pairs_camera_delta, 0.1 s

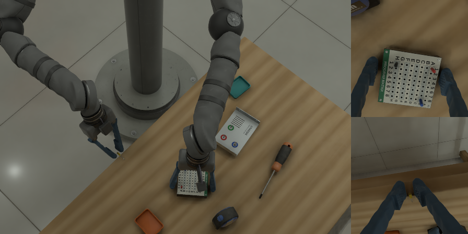R -188 104 1556, 28 66 70, 68 -65 34, 13. L 52 202 1500, -5 59 81, -100 -7 0, 106. Camera 1460, 3 -43 -90

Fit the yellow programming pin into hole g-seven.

R: position x=+0 y=+0 z=+0 grip=-13 | L: position x=+0 y=+0 z=+0 grip=-40
